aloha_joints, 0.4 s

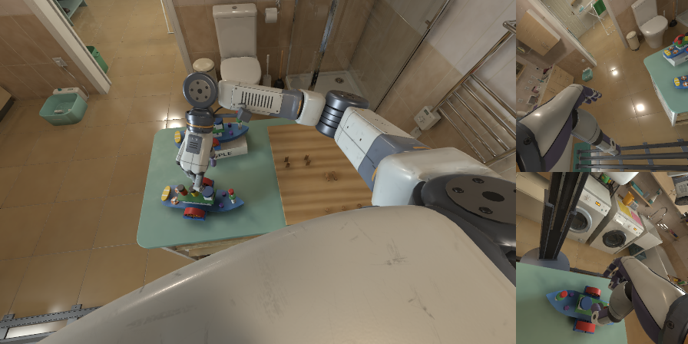R joints 62 23 -69 98 100 -89 -70, 403 -3 233, 1 0 -100, -77 63 -1, 39, tips 14 10 116, 15 84 117, 6 44 74, -10 41 66, -21 40 58. L joints -49 78 99 113 95 -103 11, 338 506 532, 0 0 -100, -100 0 0, 96, tips 15 12 123, 21 -106 124, 4 -106 125, -13 -107 122, -28 -104 102. Torso joints 872. Base. Head -23 60. Camera 111 -26 707, 46 -19 -87, -39 -92 0
[-0.850, 1.364, 1.735, 1.964, 1.651, -1.796, 0.195, 1.00, 0.015, 0.012, 0.123, 0.021, -0.106, 0.124, 0.004, -0.106, 0.125, -0.013, -0.107, 0.122, -0.028, -0.104, 0.102, 1.087, 0.406, -1.203, 1.718, 1.754, -1.561, -1.213, 0.41, 0.014, 0.010, 0.116, 0.015, 0.084, 0.117, 0.006, 0.044, 0.074, -0.010, 0.041, 0.066, -0.021, 0.040, 0.058, 0.872, 0.000, 0.000, 0.000, -0.401, 1.048]

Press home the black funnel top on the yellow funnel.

[-0.850, 1.364, 1.735, 1.963, 1.649, -1.796, 0.194, 1.00, 0.015, 0.012, 0.123, 0.021, -0.106, 0.124, 0.004, -0.106, 0.125, -0.013, -0.107, 0.122, -0.028, -0.104, 0.102, 1.004, 0.643, -1.162, 1.972, 1.783, -1.557, -1.203, 0.41, 0.015, 0.009, 0.115, 0.015, 0.084, 0.117, 0.006, 0.044, 0.074, -0.010, 0.041, 0.066, -0.022, 0.040, 0.059, 0.872, 0.000, 0.000, 0.000, -0.399, 1.048]
